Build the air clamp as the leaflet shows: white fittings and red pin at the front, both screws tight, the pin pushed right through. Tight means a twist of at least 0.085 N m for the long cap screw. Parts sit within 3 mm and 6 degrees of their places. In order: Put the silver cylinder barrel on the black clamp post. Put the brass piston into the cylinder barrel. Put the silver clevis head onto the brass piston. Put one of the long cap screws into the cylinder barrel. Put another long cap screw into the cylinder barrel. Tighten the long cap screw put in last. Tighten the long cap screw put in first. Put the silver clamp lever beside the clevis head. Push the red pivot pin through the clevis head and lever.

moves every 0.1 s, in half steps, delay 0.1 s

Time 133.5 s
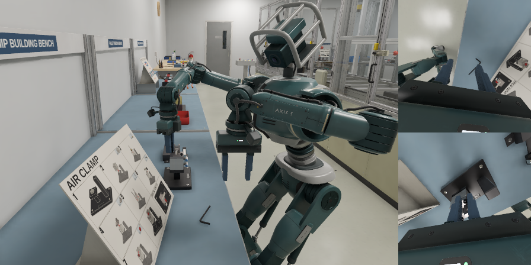C517 R472602508502600500532499595013e494533578 L526589424500600500400500495050e596547401

R498500496499430502500
R501500496500416500500
R501500496500418500500
R499500497498448499500
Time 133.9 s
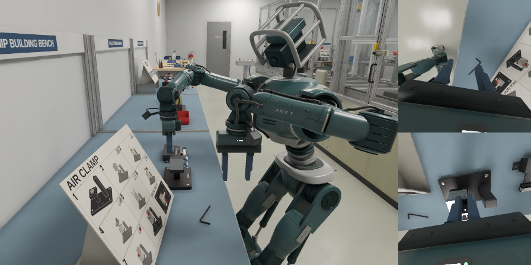C517 R472602507501600500482500598013e493535578 L526589424500600500400500495050e596547401

R500500500500480500500
hold
hold
R500500500500502500487
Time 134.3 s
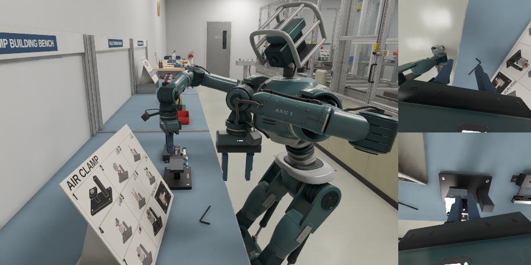C517 R472602507501600500466500594013e493536578 L526589424500600500400500495050e596547401

R500500500498504499500
R500500500500508500500
R499500502500518500500
R499500502500544500500
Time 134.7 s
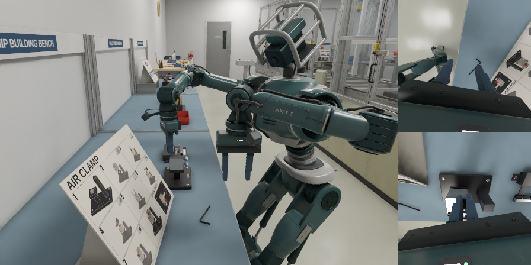C517 R472602507501600500470500595009e493536578 L526589424500600500400500495050e596547401

R499500504500572500500e504482501
R501500506503586499500
R501500506503582499500
R501500503500552500500
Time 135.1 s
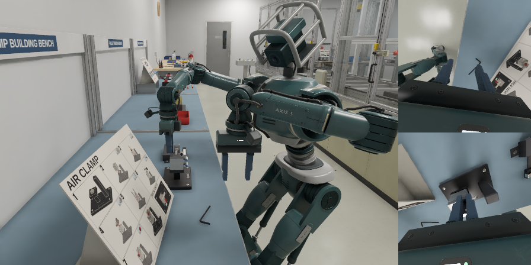C517 R472602508502600500521499598009e494533578 L526589424500600500400500495050e596547401

R500500500500520500500
hold
hold
R500500500500500500510
